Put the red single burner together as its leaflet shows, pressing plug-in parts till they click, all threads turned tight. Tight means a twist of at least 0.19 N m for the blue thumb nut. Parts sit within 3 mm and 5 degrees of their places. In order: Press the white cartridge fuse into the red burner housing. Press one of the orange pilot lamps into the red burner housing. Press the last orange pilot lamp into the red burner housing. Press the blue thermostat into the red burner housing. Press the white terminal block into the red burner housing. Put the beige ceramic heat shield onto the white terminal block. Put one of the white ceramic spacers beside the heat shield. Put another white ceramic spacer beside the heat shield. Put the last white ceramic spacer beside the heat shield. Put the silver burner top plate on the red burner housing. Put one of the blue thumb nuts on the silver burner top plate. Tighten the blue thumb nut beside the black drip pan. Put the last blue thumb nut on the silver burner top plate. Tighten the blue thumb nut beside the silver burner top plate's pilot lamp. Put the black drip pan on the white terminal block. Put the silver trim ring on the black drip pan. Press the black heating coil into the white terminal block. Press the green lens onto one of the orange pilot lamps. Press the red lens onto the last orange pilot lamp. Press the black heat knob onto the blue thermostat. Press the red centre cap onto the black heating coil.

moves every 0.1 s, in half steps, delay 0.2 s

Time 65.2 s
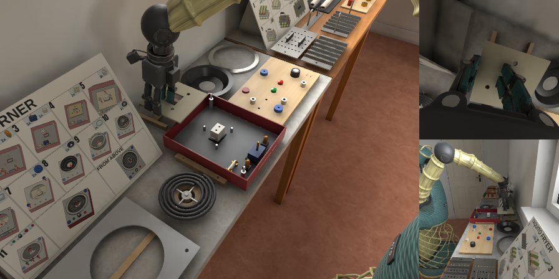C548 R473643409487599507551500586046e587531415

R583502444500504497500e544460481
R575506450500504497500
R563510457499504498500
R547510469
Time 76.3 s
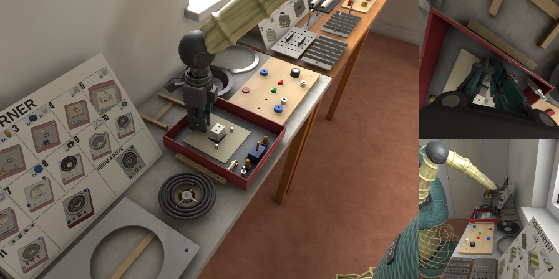C548 R498658406500600500532500595017e596533424

hold
hold
R503474500500498500500
R512450503500496500500
R541442517501486502500
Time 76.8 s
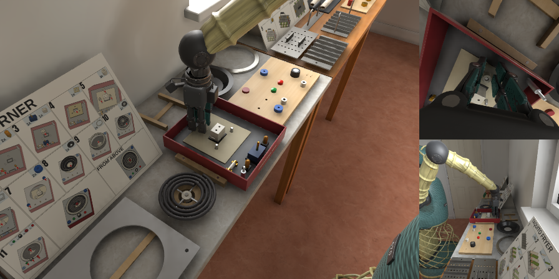C548 R498658406500600500532500595023e596533424

R573454532501476502503e591488533
R591472543500468500500e607500547
R598488546499466498500e605510548
R597496544500464497500e605516545
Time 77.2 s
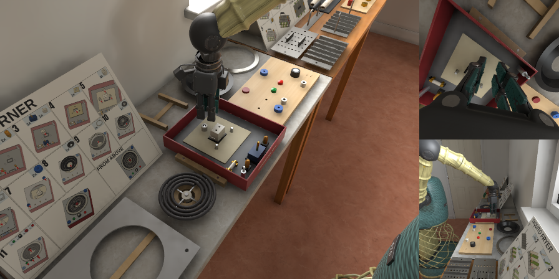C548 R506648409499600501522500598026e609529427

R596498542502462499500e606520542
R597500544502462499500e609526540
R596500542500464500503e609532537
R597500544500464497503e614538533
